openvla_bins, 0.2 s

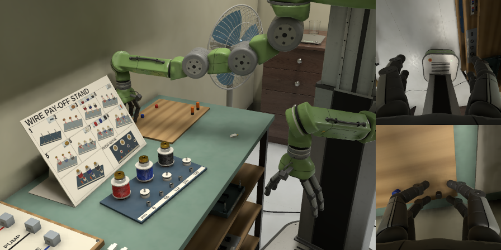R -251 -18 1641, 3 89 45, -59 38 -72, 33, tips 18 -25 146, 18 25 147, -18 24 147, -18 -25 147. L 302 212 1129, 3 89 45, -74 -28 61, 126, tips 18 74 147, 18 -74 147, -18 -74 147, -18 74 147. Base. Camera 748, -3 -89 -45

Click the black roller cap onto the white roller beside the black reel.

128 135 131 128 128 128 51 128 130 128 128 126 128 128 127 128 128 131 128 128 128 128 128 128 128 255 128 128 128 128 128 128 128 128 128 128 128 128 128 128 128
